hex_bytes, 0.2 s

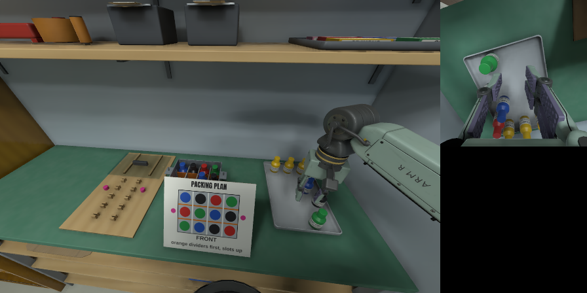R 268 395 286, -1 100 0, -92 0 38, 38. Base. Camera 526, 0 60 80, 100 0 0

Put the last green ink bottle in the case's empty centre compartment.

82E6388378127F38B9ADF800800800
